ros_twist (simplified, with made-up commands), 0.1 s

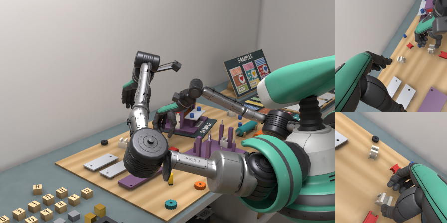R 673 96 891, -6 15 -99, 94 35 -1, 38, tips 15 20 124, 21 73 125, 4 73 125, -13 73 121, -27 75 109. L 578 260 1050, -1 0 -100, -97 26 1, 96, tips 15 12 123, 21 -106 124, 4 -106 125, -13 -107 122, -28 -104 102. Base. Camera -527 974 1566, 75 -56 -37, -59 -81 2

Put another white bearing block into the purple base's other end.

right_twist: {linear: {x: -0.004, y: 0.002, z: -0.003}, angular: {x: 0.00, y: 0.00, z: 0.00}}
right_gripper: {position: 0.038}
right_thumb: {thumb_x: 0.000, thumb_y: 0.000, thumb_z: 0.000}
right_index: {index_x: 0.000, index_y: 0.000, index_z: 0.000}
right_middle: {middle_x: 0.000, middle_y: 0.000, middle_z: 0.000}
right_ring: {ring_x: 0.000, ring_y: 0.000, ring_z: 0.000}
right_little: {little_x: 0.000, little_y: 0.000, little_z: 0.000}
left_twist: {linear: {x: 0.000, y: 0.000, z: 0.000}, angular: {x: 0.00, y: 0.00, z: 0.00}}
left_gripper: {position: 0.096}
left_thumb: {thumb_x: 0.000, thumb_y: 0.000, thumb_z: 0.000}
left_index: {index_x: 0.000, index_y: 0.000, index_z: 0.000}
left_middle: {middle_x: 0.000, middle_y: 0.000, middle_z: 0.000}
left_ring: {ring_x: 0.000, ring_y: 0.000, ring_z: 0.000}
left_little: {little_x: 0.000, little_y: 0.000, little_z: 0.000}
cmd_vel: {linear: {x: 0.000, y: 0.000}, angular: {z: 0.00}}
